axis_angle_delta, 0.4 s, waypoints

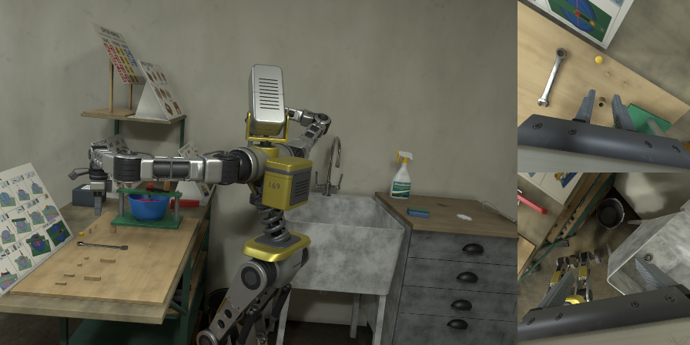R 308 -349 298, 0 0 -100, 0 -100 0, 110. L 487 385 99, 0 1 -100, 78 -62 0, 31. Base. Camera -757 1244 580, 54 -82 -20, -82 -56 9

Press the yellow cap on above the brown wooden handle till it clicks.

right position: 0.0 0.0 0.0; rotation: -0.35 0.94 -0.01 0.1
left position: 1.5 5.5 -4.3; rotation: -0.10 0.08 0.99 2.8
base: 0.0 0.0 0.0
